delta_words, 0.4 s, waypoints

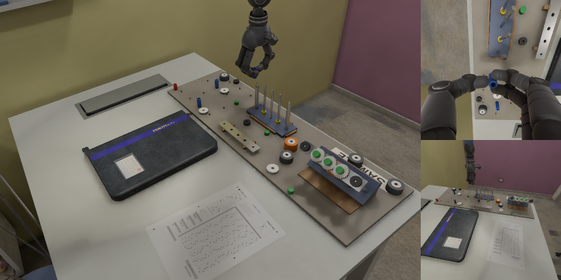R 123 560 1013, -2 100 -1, -83 -2 -56, 2, tips 0 -14 158, 15 10 160, -15 10 160. Base. Camera 705, -4 65 76, 100 7 0

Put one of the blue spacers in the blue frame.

R right 34 up 27 near 83 tipaway 0 close 2t500501499i500499499m500499499 B500500500
